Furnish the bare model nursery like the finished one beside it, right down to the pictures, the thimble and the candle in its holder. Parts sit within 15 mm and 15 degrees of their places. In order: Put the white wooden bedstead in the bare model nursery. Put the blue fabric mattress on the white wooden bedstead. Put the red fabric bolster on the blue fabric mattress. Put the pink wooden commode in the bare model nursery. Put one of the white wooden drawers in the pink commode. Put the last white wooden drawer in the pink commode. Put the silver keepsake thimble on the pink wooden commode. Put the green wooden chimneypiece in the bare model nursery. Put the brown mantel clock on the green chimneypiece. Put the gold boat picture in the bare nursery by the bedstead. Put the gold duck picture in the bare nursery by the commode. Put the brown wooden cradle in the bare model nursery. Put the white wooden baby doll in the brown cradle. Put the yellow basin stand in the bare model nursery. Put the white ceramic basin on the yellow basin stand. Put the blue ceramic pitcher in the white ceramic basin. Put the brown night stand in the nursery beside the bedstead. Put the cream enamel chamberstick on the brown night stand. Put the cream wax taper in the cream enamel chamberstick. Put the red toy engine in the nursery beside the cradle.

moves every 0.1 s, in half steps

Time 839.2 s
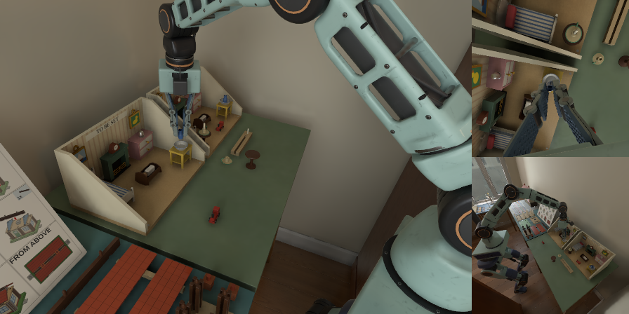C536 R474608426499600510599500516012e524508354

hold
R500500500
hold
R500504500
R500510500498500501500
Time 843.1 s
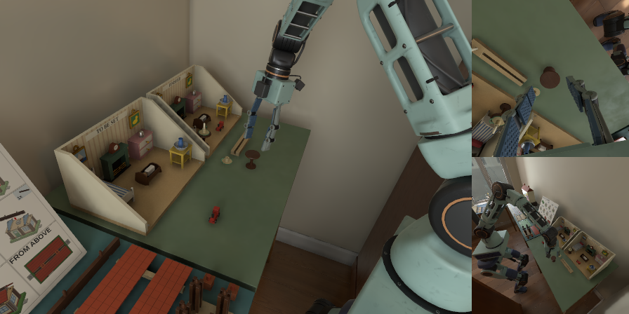C536 R528615433486598489563501422064e544500366

R498516501
R497530499
R496538497502500499500
R496538497
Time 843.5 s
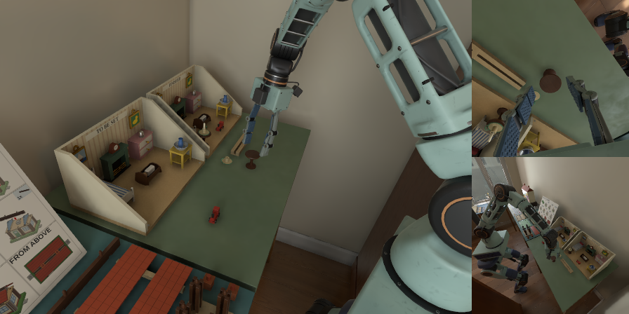C536 R528620433486598489563500422064e542502368

R497532499
R500522500
R500514500500500500500
hold
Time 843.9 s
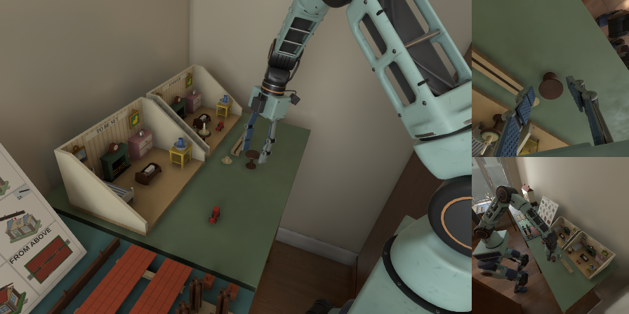C536 R527626433487599490563501422064e542505370

hold
R500500500500500500477
hold
hold
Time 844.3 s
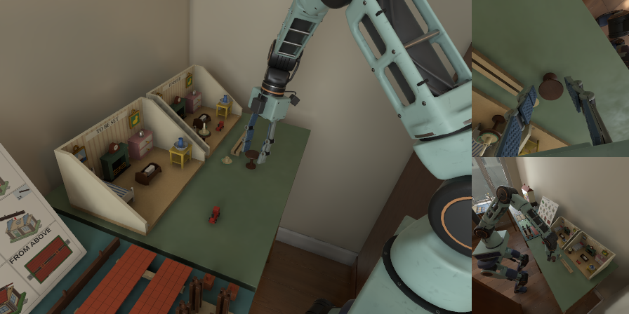C536 R527627433487599490563501422053e542505370

hold
hold
hold
R500500500500500500497
R500500500500500500497
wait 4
R498486496
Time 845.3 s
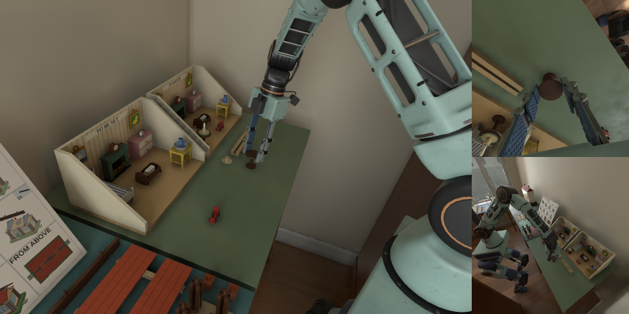C536 R527626433487599490563500422043e542505370

R492472493
R476462478
R454460462e487474455
R437462446e480474445
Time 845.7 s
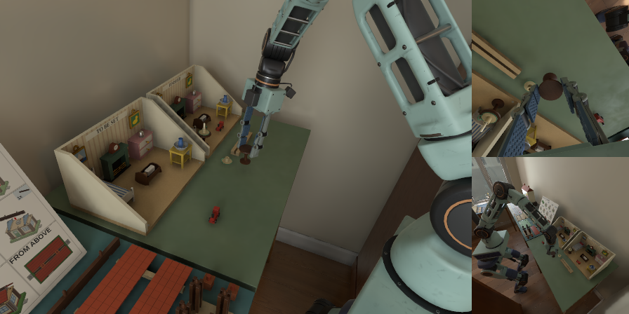C536 R520618427486599490563501422043e541500364

R425466435
R421472430
R418476429
R418482429
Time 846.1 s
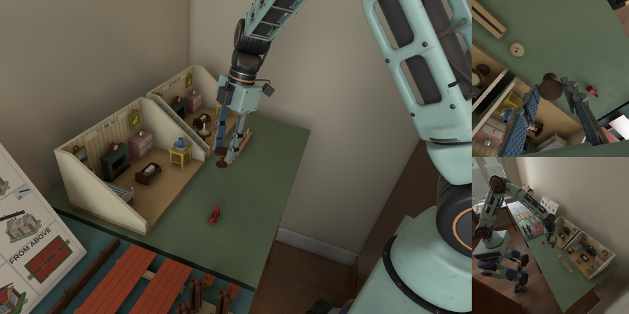C536 R502612412487599490563501422043e538495351

R417484427e478492451
R416486426e475496450
R417490427
R418494429
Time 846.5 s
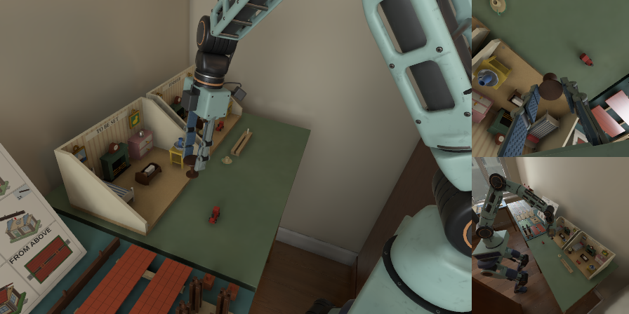C536 R484610395487599490563501422043e533493341

R417498427
R417506427
R421512430e467520465
R432520440
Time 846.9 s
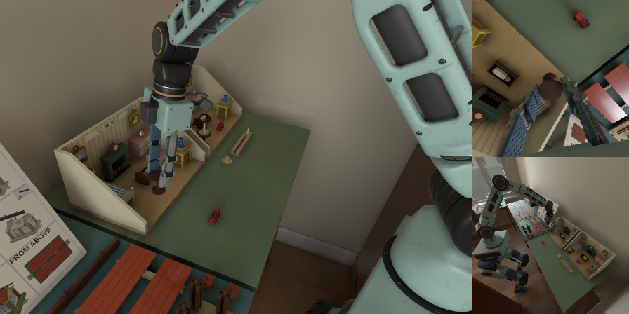C536 R467611380487599490563500422043e527496333

R447526452
R467526474
R485522487
R496514497
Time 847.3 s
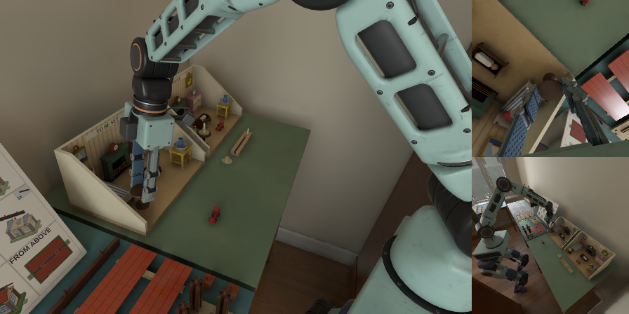C536 R460617374487599490563500422043e523500330

R500504500
hold
hold
R501504502
R501508502
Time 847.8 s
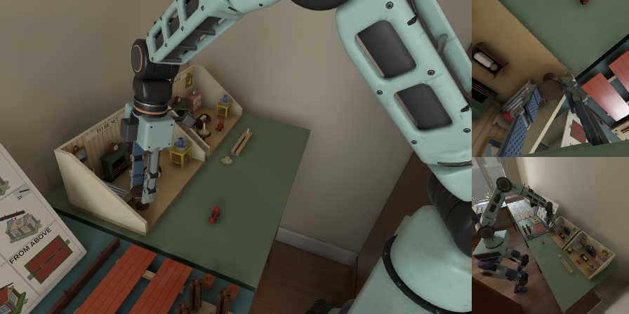C536 R460617375486599490563501422043e522500331

R500516500
R502524499501500502500
R502524499
R500520500
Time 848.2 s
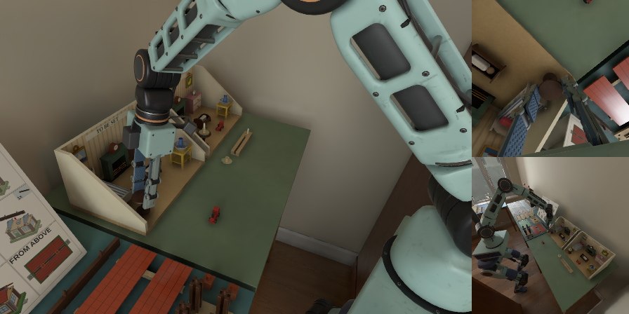C536 R461621375486598490563501422043e521501332

R500514500
R500508500500500500508
R500504500
hold
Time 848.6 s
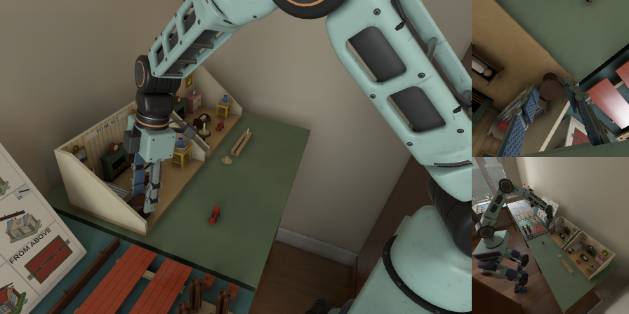C536 R461624375486598490563501422051e521502332

hold
hold
hold
R500488500
R504474503
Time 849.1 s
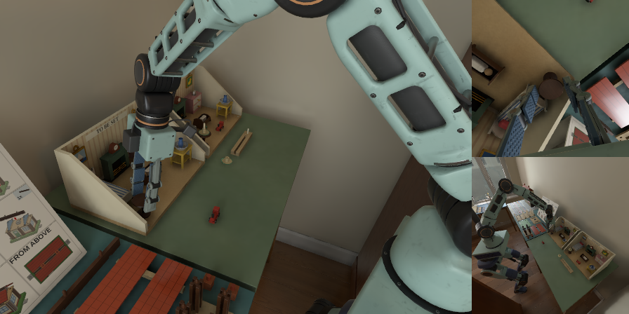C536 R461622375486598490563501422051e521502332

R510460511502500499500
R519456524502498499480e515482495
R534460546501498497500
R550468564502498495500
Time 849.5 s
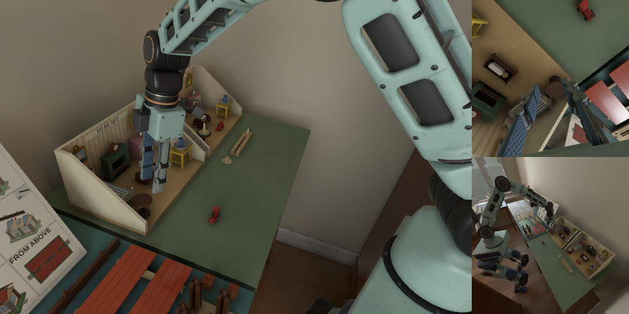C536 R466613382487599491564502423038e524498332

R561478577504498494500
R562488581504498496500
R563494582504496496500
R564500584505496493500e505508533
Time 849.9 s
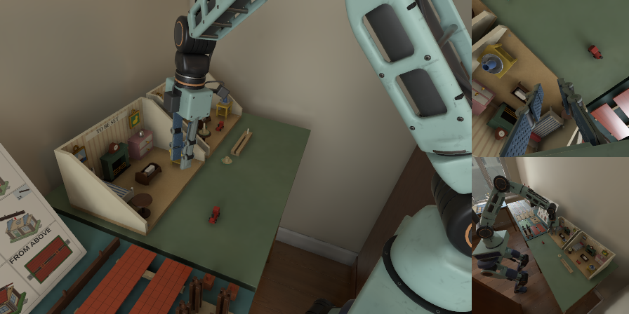C536 R478611398490599494565502424031e528497340

R563504582505498493500e500514531
R562508581505498493500e501514538
R563512582505496493500e503516541
R560516580504496496500e503520543
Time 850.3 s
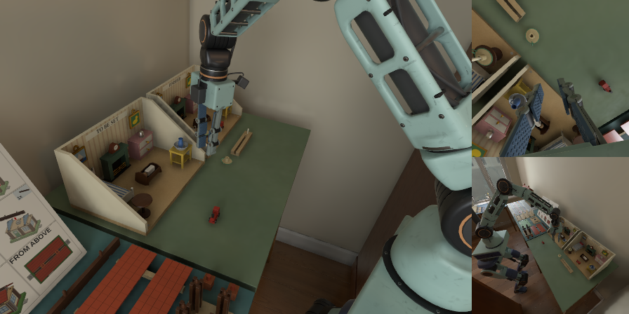C536 R494613418496600498567501426031e529500348

R561520577504498496500
R557524574504498496500
R548532561504498496500
R534534546
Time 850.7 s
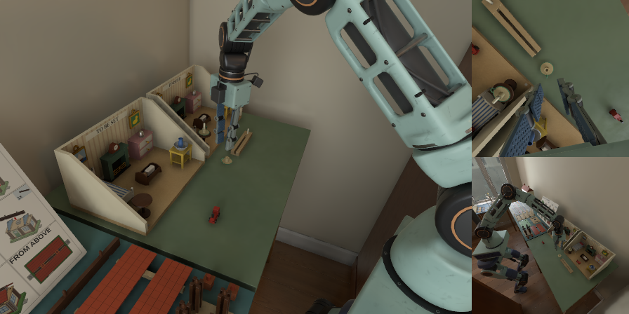C536 R506619432499600500568500427031e530506359

R520530526
R508520512502500499500
R504510503
R500504500
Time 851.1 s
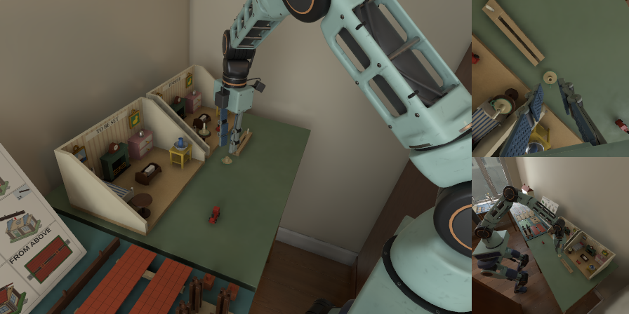C536 R507622435500600500569501427031e530509362

hold
hold
R500506500
R500514500
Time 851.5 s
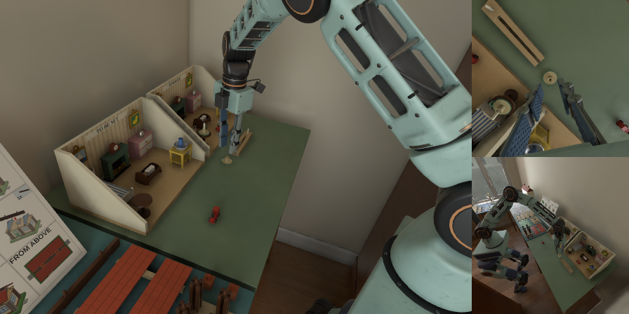C536 R507623435500600501569501427031e529509362

R500530500
R499540498e485522505
R499540498e485522505
R500532500502500499500e492516506
